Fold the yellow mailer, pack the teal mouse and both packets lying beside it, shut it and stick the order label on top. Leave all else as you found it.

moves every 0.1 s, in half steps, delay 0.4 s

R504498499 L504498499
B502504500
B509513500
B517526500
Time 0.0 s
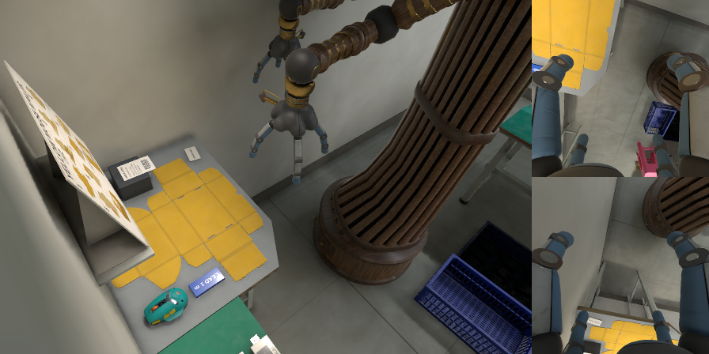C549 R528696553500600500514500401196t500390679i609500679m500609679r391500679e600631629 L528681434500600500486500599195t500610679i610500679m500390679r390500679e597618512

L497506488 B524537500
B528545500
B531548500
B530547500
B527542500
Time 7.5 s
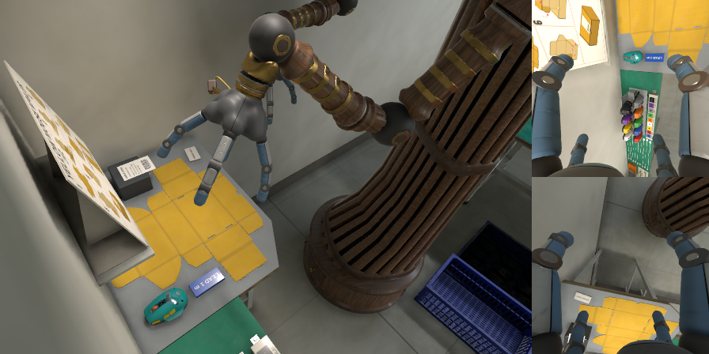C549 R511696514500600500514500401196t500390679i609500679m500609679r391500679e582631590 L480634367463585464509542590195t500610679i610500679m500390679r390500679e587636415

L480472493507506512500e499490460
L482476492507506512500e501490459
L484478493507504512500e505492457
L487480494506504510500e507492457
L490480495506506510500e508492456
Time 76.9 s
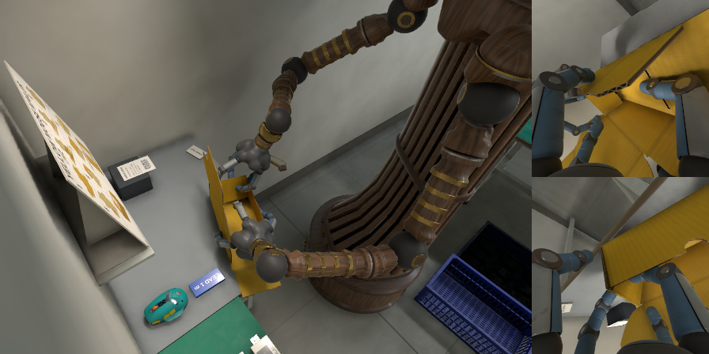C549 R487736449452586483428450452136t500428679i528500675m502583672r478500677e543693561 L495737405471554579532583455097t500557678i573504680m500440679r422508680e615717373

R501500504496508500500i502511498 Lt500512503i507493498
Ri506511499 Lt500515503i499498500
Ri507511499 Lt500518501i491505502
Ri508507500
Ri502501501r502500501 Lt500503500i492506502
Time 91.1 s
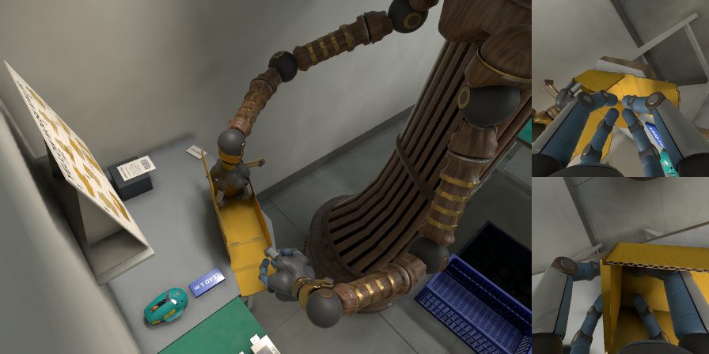C549 R481748445496599512458509410067t500455679i538499676m501542674r455500679e526670532 L519734373462558572557576469015t500517679i518500680m500483679r482500679e632720374

L528512528511474485500
L528518543508476488500
L516526562502486499500
L501530573495500510500
L479522556491516516500
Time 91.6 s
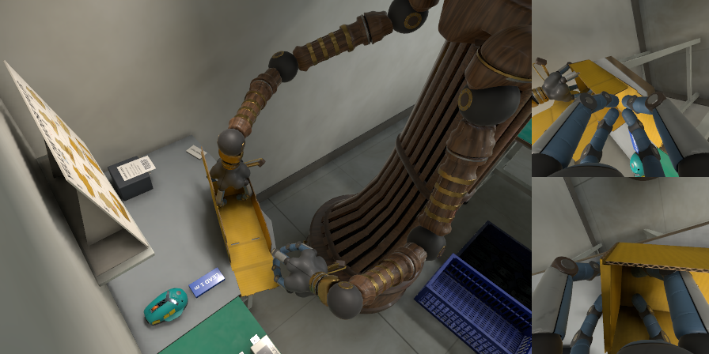C549 R481748445496599512458509410067t500455679i538499676m501542674r455500679e526670532 L526736376454557568573568493015t500517679i517500679m500483679r482500679e637726386

L456510526492526518500
L447504502495530515500
L442502490495530510500
L437500497500530504500e464454364
L431500510507528497500m498498501
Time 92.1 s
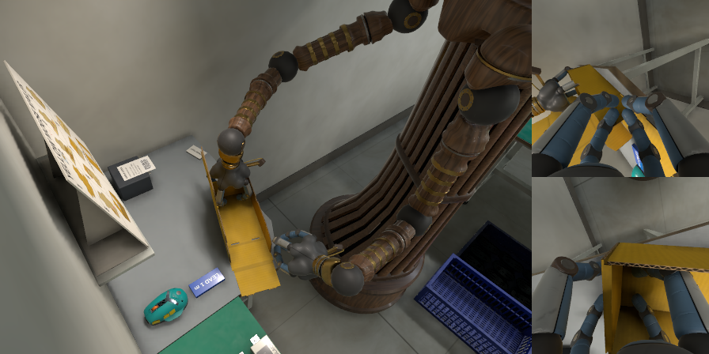C549 R481748445496599512458509410067t500455679i539500676m501542674r455500679e526670532 L524742390450554568567573491015t500517679i517500679m500483679r482500679e636731406

L435500521512524487500m497497501
L449500533515518479500m496495502
L466500546514516475500m497494503
L481500561508518477500m499496502
L490500566504520483500i503498500m502501500
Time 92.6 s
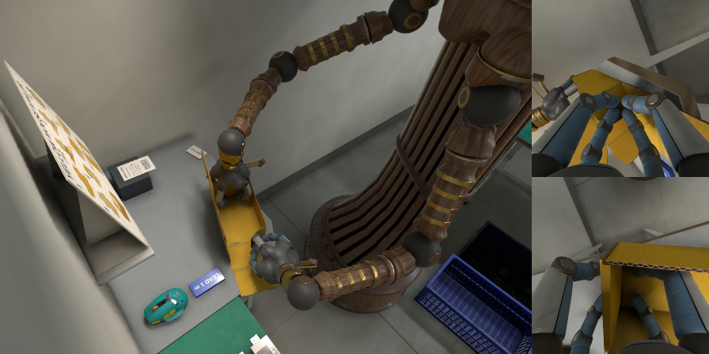C549 R481748445496599512458509410067t500455679i538499676m501542674r455500679e526670532 L509743391469551580562575476013t500517679i517500679m500484678r482500679e628722378

L497500559502518488500i505497501m503503499
L501500540500512494500i508496502m502503498e473486496
L503500518499506498500i510498503
Li509501504
Li508505504
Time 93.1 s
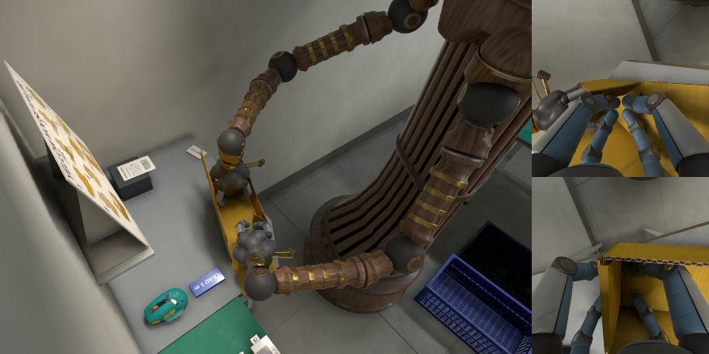C549 R481748445496599512458509410067t500455679i538498676m501542674r455500679e526670532 L502743405495547588571564470018t500517679i514500677m498480680r482500679e609711368

L502498495500492500500i504508503
L499496481500482500500i501510502
L498496468501474502500i496511499
L496498458499468503500i491506497
L498498451499464498500i489499495
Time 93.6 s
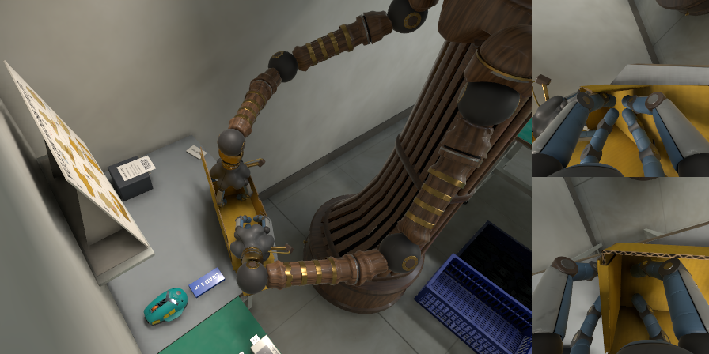C549 R481748445496599512458509410067t500455679i538499676m501542674r455500679e526670532 L503744408499547588571562468015t500517679i521498680m500483679r482500679e606710367

L505496442499464492500i491491495
L513494435497466488500i498491497e539512502
L516492431497468486500i503495500
L516492431499468486500i506499502
L514492432498468484500i505501503
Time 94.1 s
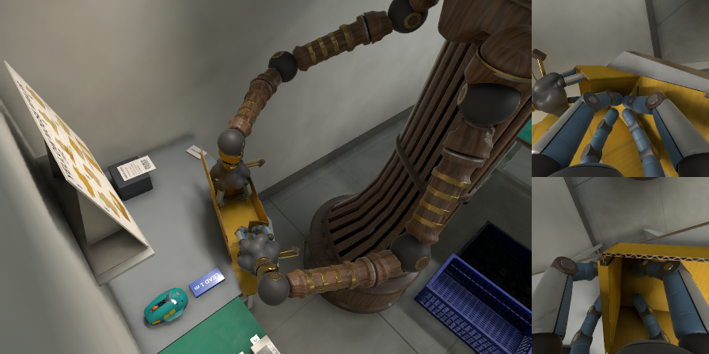C549 R481748445496599512458509410067t500455679i538499676m501542674r455500679e526670532 L501743395473548583579560491015t500517679i513505678m500483679r482500679e618717372

L505492442498468484500
L488494459500466485500
L474494472503466486500
L468492478504466488500
L464492480504466488500
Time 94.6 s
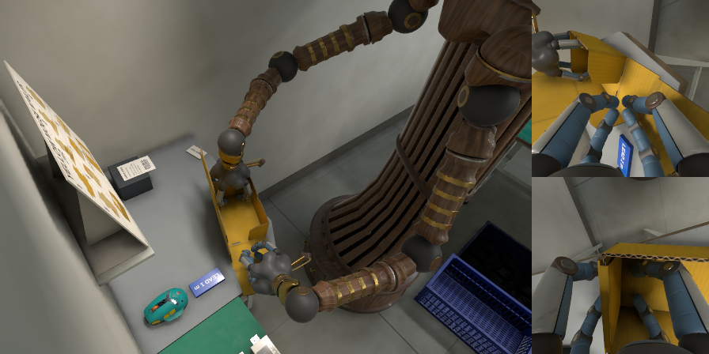C549 R481748445496599512458509410067t500455679i538499676m501542674r455500679e526670532 L504741377458554573586549514015t500517679i516500678m500483679r482500679e626719373

L461494479503466486500e493496494
L450496481504468488500e483488485
L425500484506472489500
L415502497508482493500
L433504516506502498500
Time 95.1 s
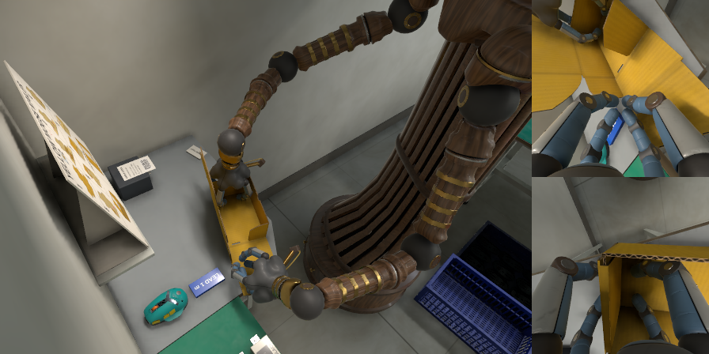C549 R481748445496599512458509410067t500455679i538499676m501542674r455500679e526670532 L496740369444558559583536542015t500517679i517500679m500483679r482500679e626720375

L457504532505520502500
L473502541504528505500
L502500542504530505500
L546500540501528504500
L573500538500526506500e531516507
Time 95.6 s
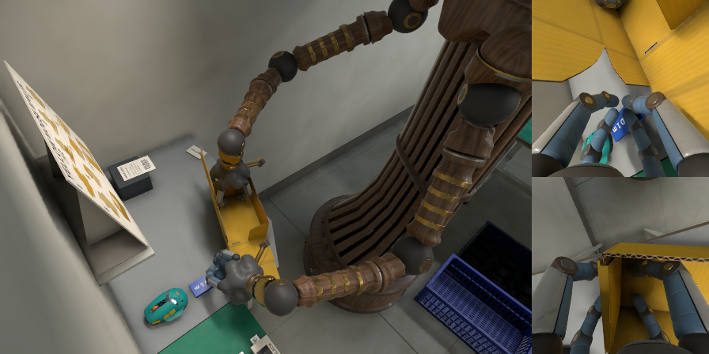C549 R481748445496599512458509410067t500455679i538499676m501542674r455500679e526670532 L478741368443559556580527554015t500517679i517500679m500482679r482500679e616713368

L580500544500526511500t500501501e541524516
L568502548498526516500t500502501
L551504553495524521500
L532506554495522526500t500500499i502502500
L511506554493518531500i503503501
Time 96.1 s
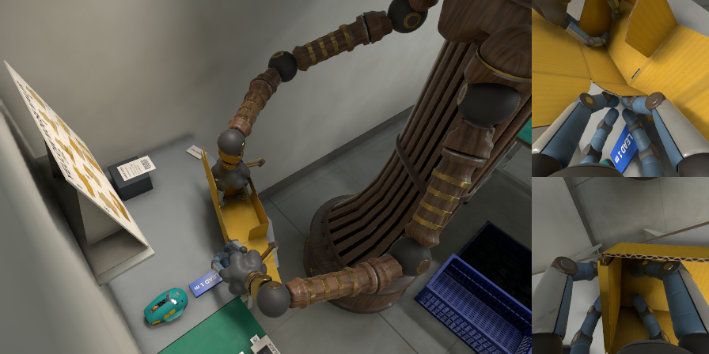C549 R481748445496599512458509410067t500455679i538499676m501541674r455500679e526670532 L486742379456556571590530532014t500516679i517500679m500482679r482500679e613712366

L490506556493510531500i505503501
L470506566492496524500i506502502
L465502563493488516500i505500502m501500501
L473500545495488509500i502498502m502498502
L484498526498490505500i498496501m503497503
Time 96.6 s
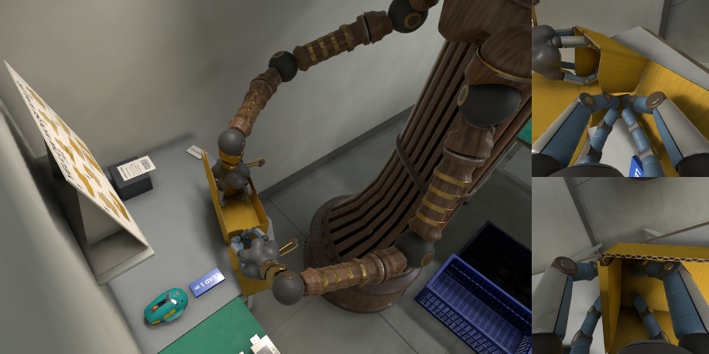C549 R481748445496599512458509410067t500455679i537499676m501542674r455500679e526670532 L495743393457549575584553513015t500518678i517501678m499483678r482500679e622720377

Li496498499m503495503
Lt500500501m501495502
Lm499496501
R501498502500500500500 Li499501499m496498499
Lm494499498
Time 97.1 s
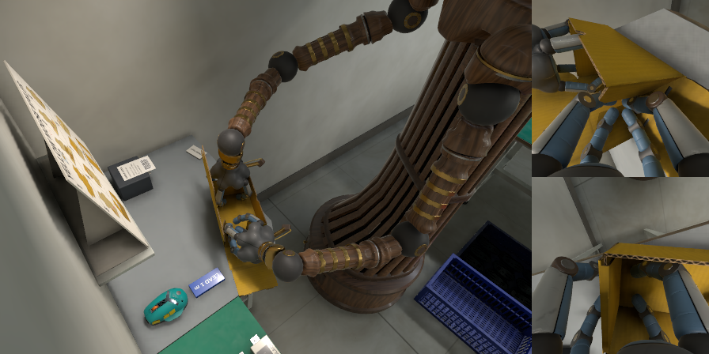C549 R481748445496599512457509410067t500455679i537499676m501542674r455500679e526670532 L488743404446547570576563517015t500517678i520499681m502482680r482500679e624725389

Lm493500498
Lm494502498
Lm497502499
Lt500500499m501503501
R503506501 L503498501500502500500m506504501
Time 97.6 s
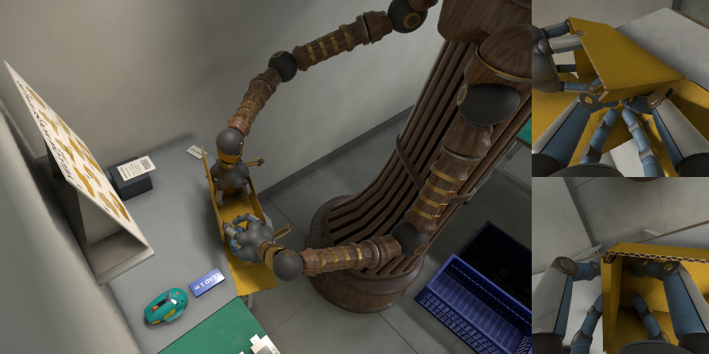C549 R481747445496599512458510410067t500455679i538500677m500542674r455500679e526670532 L488743404446547570576563517016t500517679i517500679m498482678r482500679e624725389

R503510501501502504500 L504498500500504500500m510504500
R503510503 L504496499500506500500m511500501
R501498502500500500500 L501498502500500500500t500500501m508495502
Lm502490504
Lm494490503
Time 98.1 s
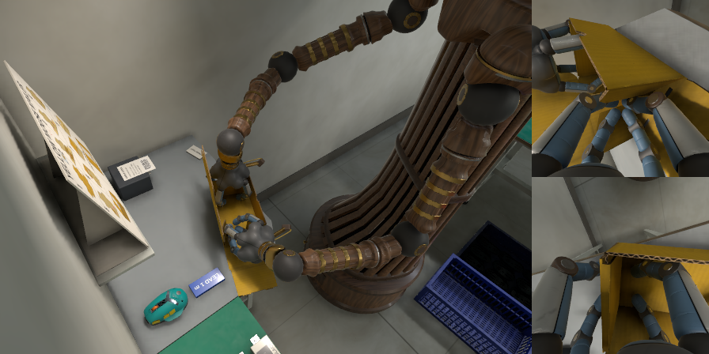C549 R481748445496599512458510410067t500455679i537499676m500542674r455500679e526670532 L489743404446547570576563516011t500517678i517500679m499486678r482500679e624725389

Lm488493501
Lm488493500
Lm488498498
R503502503 L504496500500502500500m492502498
R503508503 L514484492500516500500m497507498
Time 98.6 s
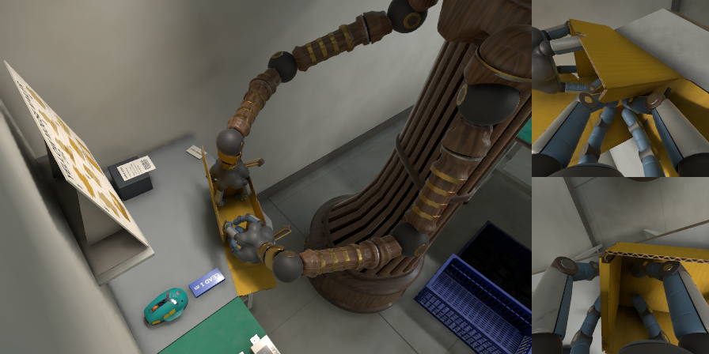C549 R481747445496599513457510410067t500455679i538500677m500542674r455500679e526670531 L489743404446547570576563516018t500517679i518500679m505480681r482500679e624725388

R501512504501500502500 L524464484499526498500m505508500
R501510504 L525440482499526498500m512507500
L524426480502520499500m511507500
L532436462500512500500m510501500
R500508506501502504500 L542460443497504499500t500502500m501497500e512486465
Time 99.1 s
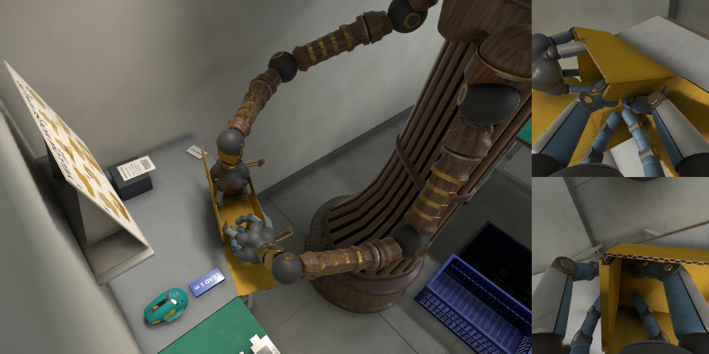C549 R481748445496599512458510410067t500455679i537501676m500542674r455500679e526670532 L491741403452547574577563510015t500517679i518500679m492482678r482500679e623724386

L549486423497494499500m497495501e528496478
L549506416499488498500m495496501e534504493
L542514427499488496500e528504500
L533512446497490497500t500499500e519502499
L517506472
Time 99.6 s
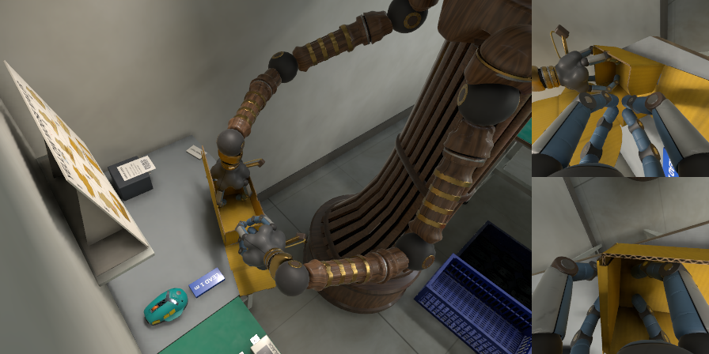C549 R481748445496599512457510410067t500455679i537500676m500542674r455500679e526670532 L500727391460548578578562501011t500517679i518500679m504486678r482500679e621718374

hold
L501498502
hold
L505502496
L517514478
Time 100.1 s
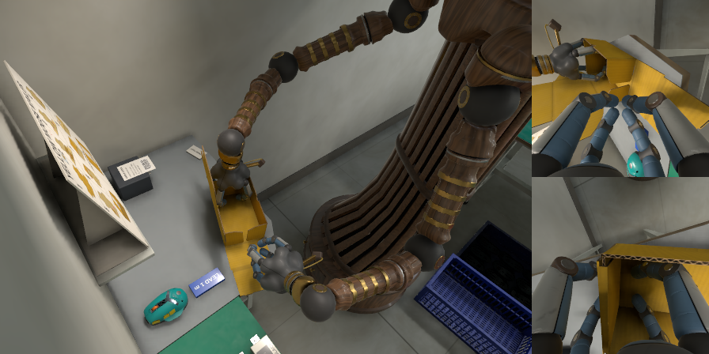C549 R481748445496599512457510410067t500455679i537501676m500542674r455500679e527670532 L508729376454550574579561507014t500517679i518500679m500483679r482500679e629720374

L533528457500502500500
L545540439
L551546428500504500500
L553550427
L549556433500502500500e513486473
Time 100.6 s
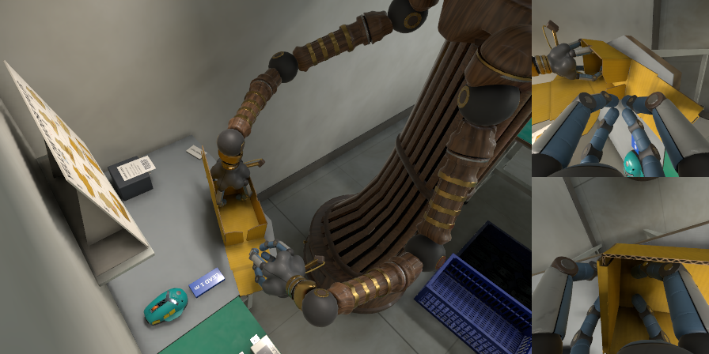C549 R481748445496599512457509410067t500455679i537500676m500542674r455500679e526670532 L511732373455550574579561507014t500517679i518500679m500483679r482500679e629720374

L537576457505498502500e510494487
L522592480509496505500e504502505
L510594503509494507500e497508514
L497578520509494507500
L481538544508496503500
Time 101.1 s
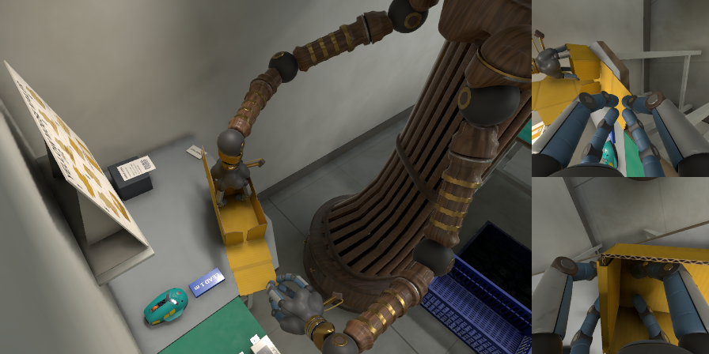C549 R481748445496599512457509410067t500455679i537500676m500542674r455500679e527670532 L524746354455548575578562507014t500517679i518500679m500483679r482500679e633718370

L469496553505500502500
L475462536501504502500
L485440510498506501500
L491438499m500499500
L493448498500504500500m500498499
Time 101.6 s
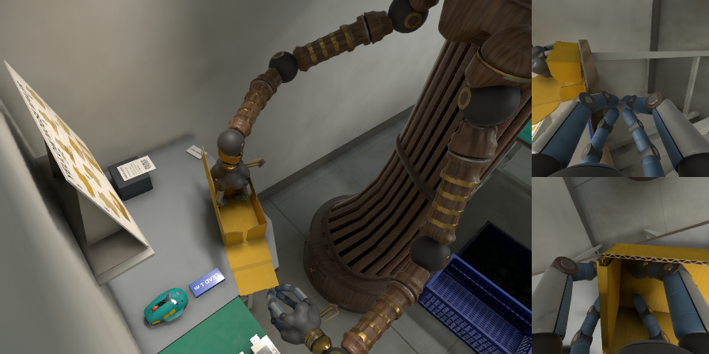C549 R481748445496599512457510410067t500455679i537500676m500542674r455500679e527670532 L523764359450538578574565516014t500517679i518500679m500483679r482500679e633720374

L498470501
hold
Li499499500m500500501
L501498502
L497492503t500504500i503499500m500497501r497500500
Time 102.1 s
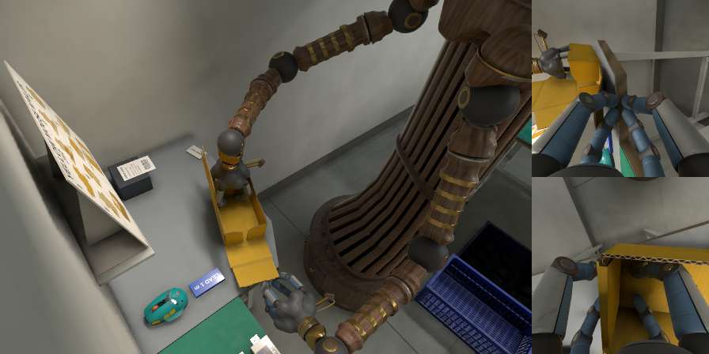C549 R481748445496599512457510410067t500455679i537500676m500542674r455500679e527670532 L519751361453538580574566512015t500517679i518501679m500482678r482500679e631719373

L488470509499502498500t500510500i511499500m500491500r491500500e496492484
L478446520497504499500t500515500i519499499m500486500r486500500e491490482
L471432531497506499500t500517500i525499499m500482500r482500500e485488484
L467430543497508497500t500518500i529499498m500481500r481500500e479488485
L469434551495510498500i525499498r486500500e474486484
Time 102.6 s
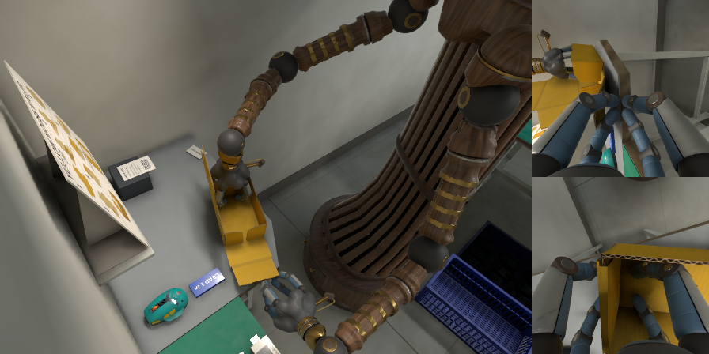C549 R481748445496599512457510410067t500455679i537500676m500542674r455500679e527670532 L518750361454538580574566512018t500519679i518501679m500481679r481500679e631719373

L469440557495512498500i518499498e472486483
L468450566495512498500i510499500e469486486
L467460573495512498500i504499501e466488490
L467470575490512497500i499499502
L470478572485512495500i496499503
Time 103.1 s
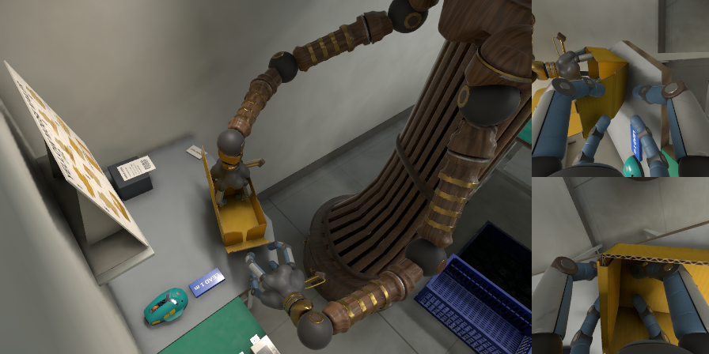C549 R481748445496599512457510410067t500455679i537500676m500542674r455500679e527670532 L510732372461542582577564504065t500543679i551500676m500458679r459500679e627717369

L478486558478508494500i493499503
L485496544470504490500i492499502
L488504535466502490500i492499501
L490506530466502490500i492500500
L492512524465500488500i493500500e475476480
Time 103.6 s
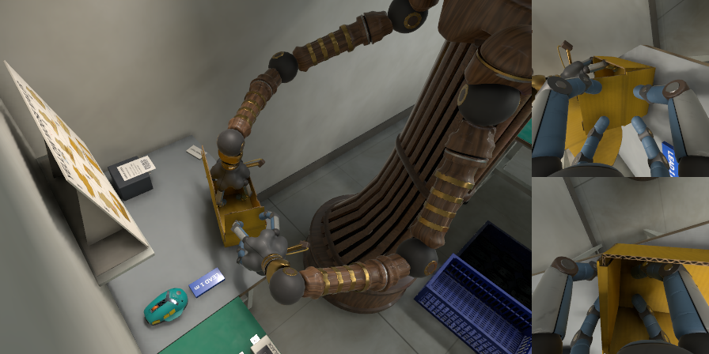C549 R481748445496599512457510410067t500455679i537500676m500542674r455500679e526670532 L501724391473555579579559486067t500544679i553500678m500457679r457500679e617712366

L496516517465500488500
L497516514466500490500i495500500
L498516516464500491500i496501500
L498516512464500491500
L498518512466500490500i498502499e462470485
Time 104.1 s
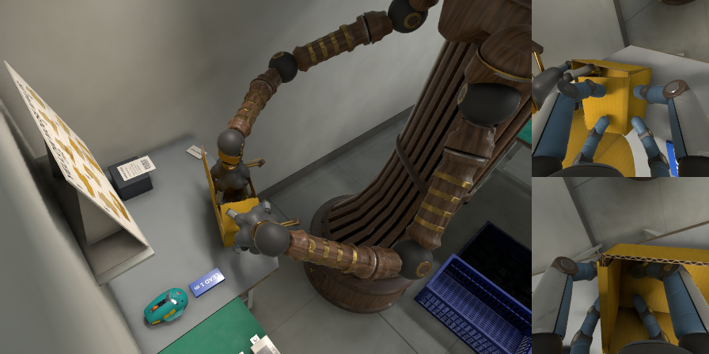C549 R481748445496599512457510410067t500455679i537501676m500542674r455500679e527670532 L499728397482579558585542468068t500544679i545499679m500457679r457500679e610707361

L497518510463500489500e459458473
L497520510463500489500e455448468
L498522505466500490500i500501500e453444469
L498526501466500490500i501501500e452446476
L499524498471500492500e456458487
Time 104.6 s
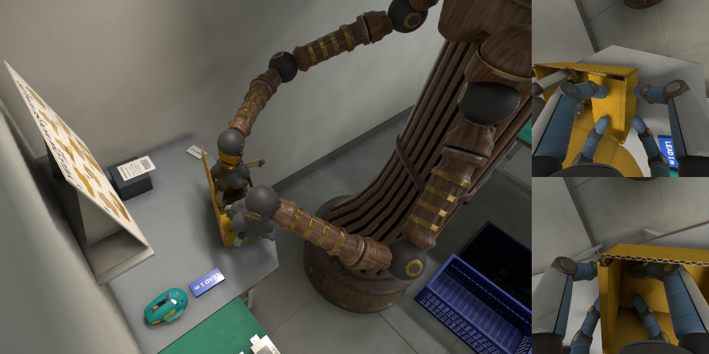C549 R481748445496599512457510410067t500455679i537501676m500542674r455500679e527670532 L499733399491595529588521457068t500544679i541500679m500456679r457500679e601699357

L499518498478500494500e465466492
L499510498488500496500e479478495
Li500501500e491490499
hold
hold
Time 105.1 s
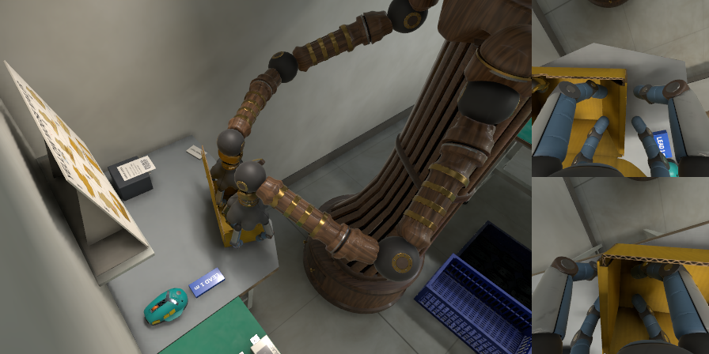C549 R481748445496599512457510410067t500455679i537501676m500542674r455500679e527670532 L498739399499600503589503454068t500544679i543500679m500456679r457500679e592689351

Lt500497500m499500500r503500500
Lt500495500i501500500r504500500
Lr504500500
Lt500495500r504500500
Lt500496500r504500500
Lt500496500r504500500
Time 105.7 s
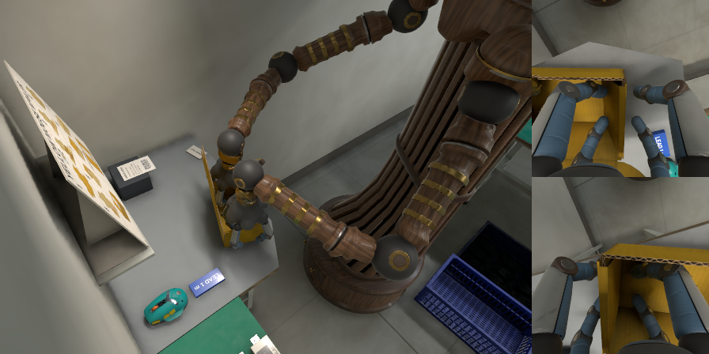C549 R481748445496599512457510410067t500455679i537501676m500542674r455500679e527670532 L498740398500600500589500454066t500541679i543500679m500456679r459500679e589686351

L501502502t500496500r504500500
Lt500496500r504500500
L501504502t500496500r504500500
Lt500496500r505500500
L500504500t500496500r505500500
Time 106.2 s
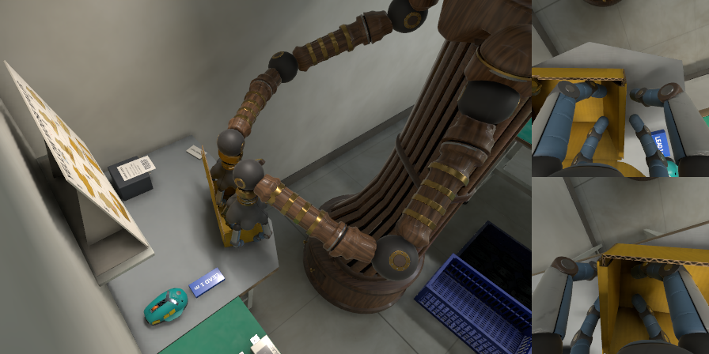C549 R481748445496599512457510410067t500455679i537501676m500542674r455500679e527670532 L498740398500600500589500454059t500535679i544500679m501456679r464500679e589686351

Lt500496500r505500500
L501504502t500496500r505500500
Lt500496500r505500500
L503504501t500496500r505500500
Lt500496500r505500500
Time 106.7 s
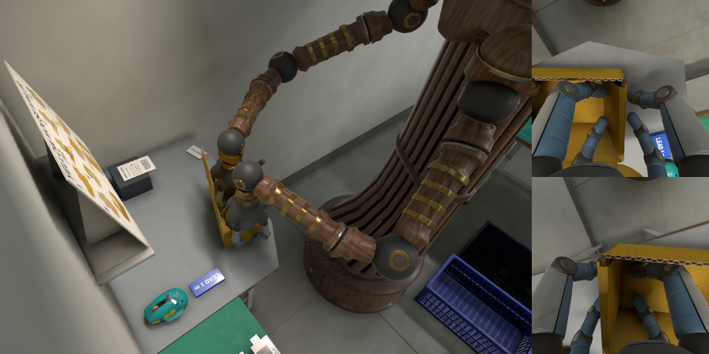C549 R481748445496599512457510410067t500455679i537501676m500542674r455500679e527670532 L498741398500600500589500454054t500529679i544500679m501456679r470500679e590686351

L501502502t500496500r505500500
L501504502t500495500r505500500
L501504502t500501500r505500500
L501504502t500495497i491500497m500509497r508500495
Lt500485491i475500490m500525490r522499486
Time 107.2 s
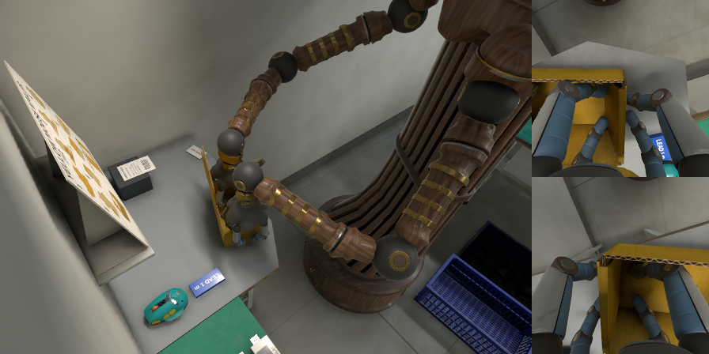C549 R481748445496599512457510410067t500455679i537501676m500542674r455500679e527670532 L498742398500600500589500454048t500523679i544500679m500455679r477500679e590687351

Lt500475484i463500481m500538481r534499475
L501498504t500475484i465501482m498535482r534498475
Lt500476484i474506486m494527486r530495478
Ri506502503 Lt500482489i488505495m495512495r527499480
Li488506495m494512495r528499479
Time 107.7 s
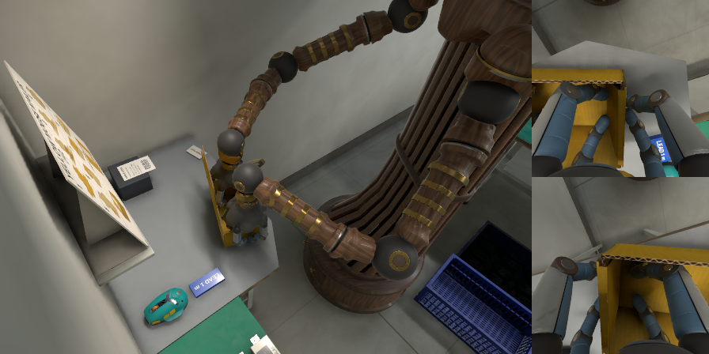C549 R481748445496599512457510410067t500455679i536500676m500542674r455500679e527670532 L498743398500600500589500454035t500519677i536498676m503464676r484502676e590687351

L500498506r529499478
L500502506t500482487r530499476
Ri505502503 Li488507494m493512493r530498475
L500502506m493512494
Li489507494r531498474
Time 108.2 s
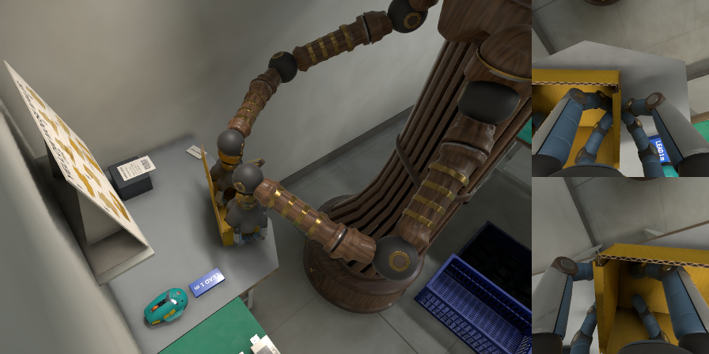C549 R481748445496599513457510410067t500455679i535499675m500541674r455500679e526670532 L498743397500600500589500454011t500511674i519497670m504480670r491501673e590687351

Li489508494m492511494r532498473
Li490508495r532498472
Lr533498471
Lt500511500i507500499m500493499r497500499
Lr493500500
Lt500512501i507501499m499493499
R501508504 Lt500517504i509501505m498492500r493497500
Lt500519504i502501503m498489502r492495501
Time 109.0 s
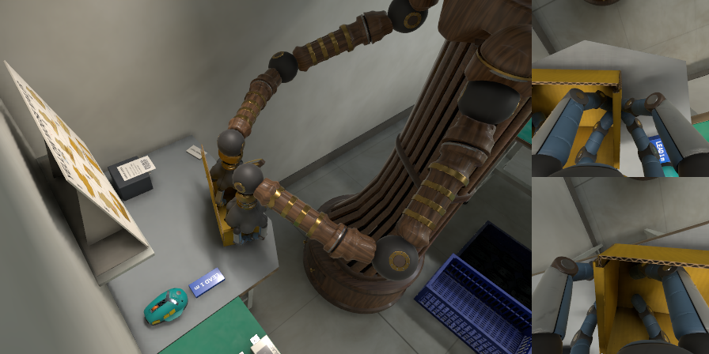C549 R481748445496599513457510410067t500455679i535499675m500542674r455500679e527670532 L498744397500600500589500454011t500511674i519497670m504481670r491501673e590687351

Lt500519504i499500503m499488504r490494502
Lt500519503i497500501m500487504r487495505
Lt500520501i495500501m500487503r494500503
Lt500519501i497501501m500488502r500503502
Lt500519499i498501501m500486503r505504500
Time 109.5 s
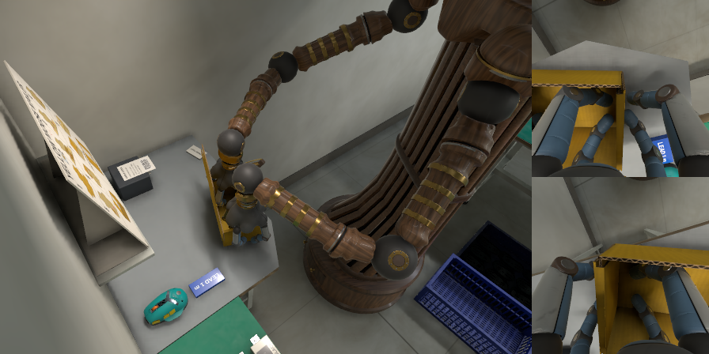C549 R481748445496599513457510410067t500455679i535500675m500542674r455500679e527670532 L498744398500600500589500454042t500532677i529498672m502470669r482500673e590687352

Lt500516499i497501502m499484503r505503501
Li495501501m499484503
Li495501501m499484502r502500502
Lt500480501i493501500m499507503r504500501
Lt500492505i493501500m499507503r503500501
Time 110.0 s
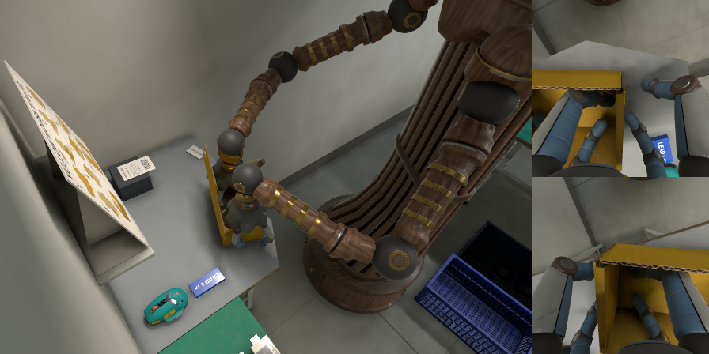C549 R481748445496599513457509410067t500455679i535499675m500542674r455500679e527670532 L498744398500600500589500454091t500562680i524499674m502452674r474499677e590687352

Lt500491505i493502500m499507503
Lt500491504i493502499m500507502
Lt500485501i493503499m500507502
Lt500482500i495504500m500507502
Lt500481498i497504501m500507502
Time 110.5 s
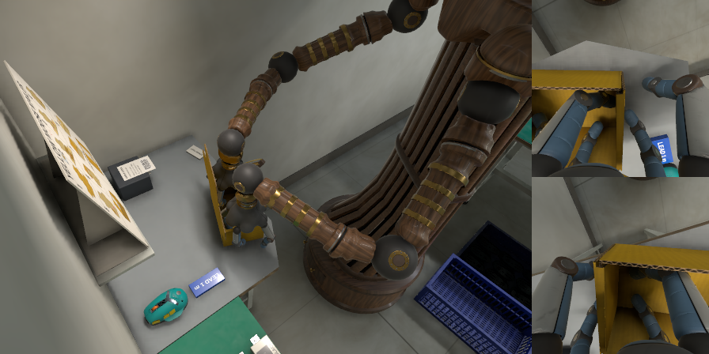C549 R481748445496599512457509410067t500455679i535500675m500542674r455500679e527670532 L498744398500600500589500454098t500560682i518499677m500443680r479500679e590687352

Lt500481497i501504502m500507502
Lt500480496i504504501m500507501
Lt500485496i506504500m500509500
Li507503500m500510499
Li507502500m500511499
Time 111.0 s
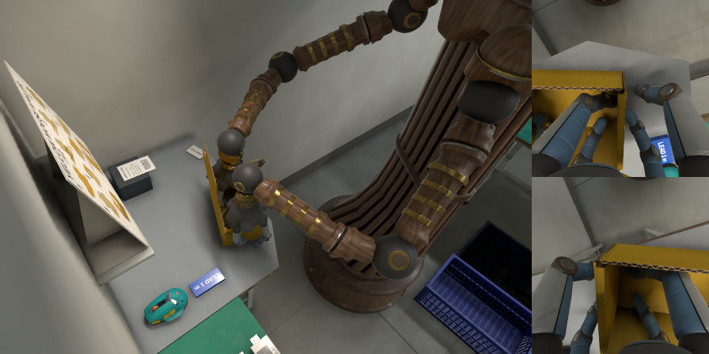C549 R481748445496599512457509410067t500455679i535500675m500542674r455500679e527670532 L498744398500600500589500454068t500538683i517500679m500451683r480500679e590687352

Li503500499m500511499
R501506504t500505500i503501504m500505505r504500500 Li498497498m500511498
R502504506501502502500t500511500m500499505r510500500 Li494497498m500512497
R504502509501504502500t500506499i502501503m500496504r511500500 Li495498500m500511497
R506500510t500506500i500501502m500494503r505500500
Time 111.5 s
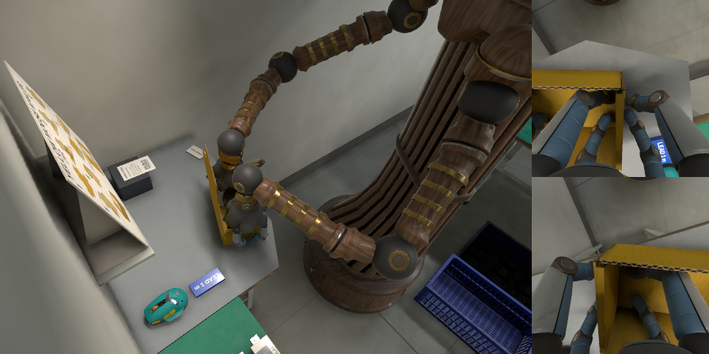C549 R481748445496599513457509410067t500455679i535499675m500542674r455500679e527670532 L498744398500600500589500454036t500520679i525503680m500464683r480500679e590687352

R507494512503504501500t500501500i502500501m499496501 Li495500500
R506480510t500507498i494499498m500496498r506500497 Li494501500m500506498
R502464506502502499500t500514494i482500492m500486493r518500492 Li495501499m500507497
R501450504t500518492i476500489m500480490r525500489 Lt500499500i497501499m500504498
R503446503500502500500t500512494i483500492m500485493r518500492 Lt500498500i499501498m499502498
